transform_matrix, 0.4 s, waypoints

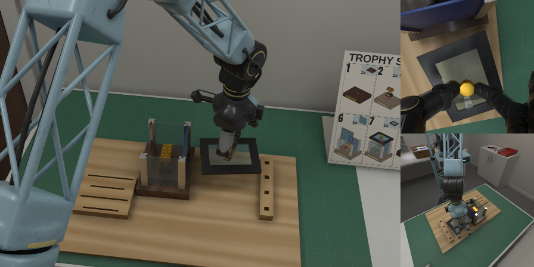R 742 -151 119, 4 0 -100, 100 -8 4, 18, tips 0 -22 175, 30 104 172, 0 19 177, -30 104 173. Camera -83 -277 963, 70 17 -70, 27 -96 3
matrix: 0.084 0.996 0.038 0.742 0.996 -0.084 0.003 -0.151 0.006 0.038 -0.999 0.119; gripper: 0.018; thumb: 0.000 -0.022 0.175; index: 0.030 0.104 0.172; middle: 0.000 0.019 0.177; ring: -0.030 0.104 0.173

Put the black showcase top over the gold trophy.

matrix: -0.076 0.997 0.031 0.737 0.997 0.076 0.009 -0.134 0.006 0.032 -0.999 0.196; gripper: 0.003; thumb: 0.000 0.005 0.162; index: 0.030 0.108 0.170; middle: 0.000 -0.023 0.154; ring: -0.030 0.108 0.170
